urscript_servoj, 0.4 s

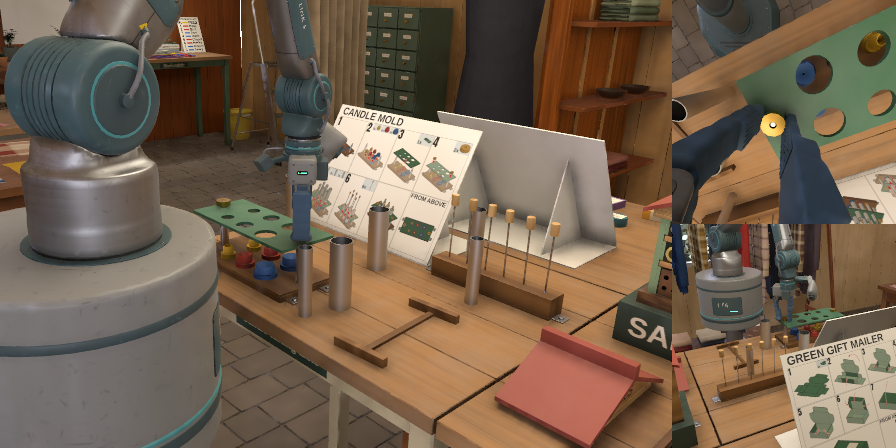R joints -40 38 122 2 20 55, 373 289 114, -1 1 -100, 28 96 0, 27. Torso joints 283. Base. Camera 60 -790 522, 31 89 -33, 95 -32 3
servoj([-0.6973, 0.6664, 2.1326, 0.0276, 0.3412, 0.9545])
rq_move(179)
set_torso([0.283])
set_base([0.000, 0.000, 0.0000])

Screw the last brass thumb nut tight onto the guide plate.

servoj([-0.6773, 0.6694, 2.1274, -0.0017, 0.3467, 1.8773])
rq_move(255)
set_base([0.000, 0.000, 0.0003])
